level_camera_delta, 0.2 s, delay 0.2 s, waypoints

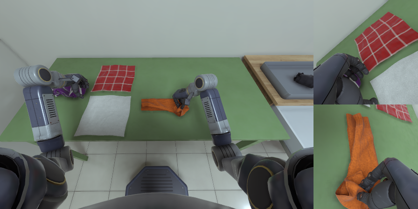R 133 582 378, 16 98 -12, -77 20 60, 2, tips 16 34 125, 22 51 126, 7 52 127, -12 47 122, -28 49 109. L -374 479 403, 0 100 0, 0 0 -100, 52, tips 15 -14 124, 21 -80 125, 4 -80 125, -13 -81 122, -27 -83 109. Base. Head 0 56. Camera 1411, 0 83 56, 100 0 0

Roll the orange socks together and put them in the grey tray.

R498480502487499483498t504537482i497478489m498488493r500501500l500501500 L500501500500499500501t500500500i500499499m500500499r500500500l500500500 B500500500
